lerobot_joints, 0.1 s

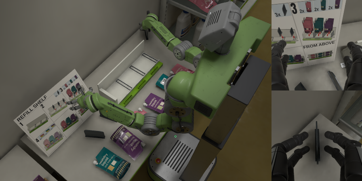R joints 16 18 40 41 1 -77 145, 694 -461 890, 44 -47 -76, -73 -68 0, 34, tips 18 -25 147, 18 25 147, -18 25 147, -18 -25 147. L joints 29 -16 62 79 63 -109 92, 580 333 1005, 69 -16 -71, -23 -97 0, 126, tips 18 74 147, 18 -74 147, -18 -74 147, -18 74 147. Torso joints 698. Base. Camera -116 758 2195, 34 -45 -83, -80 -60 0
{"right_j1.pos": 16.3, "right_j2.pos": 18.2, "right_j3.pos": 40.3, "right_j4.pos": 41.2, "right_j5.pos": 0.6, "right_j6.pos": -76.8, "right_j7.pos": 145.4, "right_grip.pos": 27, "right_thumb_x.pos": 18.4, "right_thumb_y.pos": -25.2, "right_thumb_z.pos": 146.5, "right_index_x.pos": 18.4, "right_index_y.pos": 24.8, "right_index_z.pos": 146.6, "right_middle_x.pos": -18.4, "right_middle_y.pos": 25.0, "right_middle_z.pos": 146.7, "right_ring_x.pos": -18.4, "right_ring_y.pos": -25.1, "right_ring_z.pos": 146.6, "left_j1.pos": 28.6, "left_j2.pos": -15.5, "left_j3.pos": 62.5, "left_j4.pos": 79.1, "left_j5.pos": 63.2, "left_j6.pos": -108.7, "left_j7.pos": 92.0, "left_grip.pos": 100, "left_thumb_x.pos": 18.4, "left_thumb_y.pos": 74.0, "left_thumb_z.pos": 146.6, "left_index_x.pos": 18.4, "left_index_y.pos": -74.0, "left_index_z.pos": 146.6, "left_middle_x.pos": -18.4, "left_middle_y.pos": -74.0, "left_middle_z.pos": 146.6, "left_ring_x.pos": -18.4, "left_ring_y.pos": 74.0, "left_ring_z.pos": 146.6, "t1.pos": 698.3, "forward.pos": 0.0, "left.pos": 0.0, "turn_left.pos": 0.0}

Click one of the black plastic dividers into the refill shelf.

{"right_j1.pos": 16.6, "right_j2.pos": 20.2, "right_j3.pos": 37.2, "right_j4.pos": 39.4, "right_j5.pos": -1.0, "right_j6.pos": -73.1, "right_j7.pos": 144.9, "right_grip.pos": 15, "right_thumb_x.pos": 18.4, "right_thumb_y.pos": -19.8, "right_thumb_z.pos": 145.5, "right_index_x.pos": 18.4, "right_index_y.pos": 17.7, "right_index_z.pos": 145.1, "right_middle_x.pos": -18.4, "right_middle_y.pos": 17.9, "right_middle_z.pos": 145.2, "right_ring_x.pos": -18.4, "right_ring_y.pos": -17.5, "right_ring_z.pos": 145.1, "left_j1.pos": 28.6, "left_j2.pos": -15.6, "left_j3.pos": 62.5, "left_j4.pos": 79.1, "left_j5.pos": 63.2, "left_j6.pos": -108.7, "left_j7.pos": 92.0, "left_grip.pos": 100, "left_thumb_x.pos": 18.4, "left_thumb_y.pos": 74.0, "left_thumb_z.pos": 146.6, "left_index_x.pos": 18.4, "left_index_y.pos": -74.1, "left_index_z.pos": 146.5, "left_middle_x.pos": -18.4, "left_middle_y.pos": -74.1, "left_middle_z.pos": 146.5, "left_ring_x.pos": -18.4, "left_ring_y.pos": 74.1, "left_ring_z.pos": 146.5, "t1.pos": 698.3, "forward.pos": 0.1, "left.pos": 0.1, "turn_left.pos": 0.0}
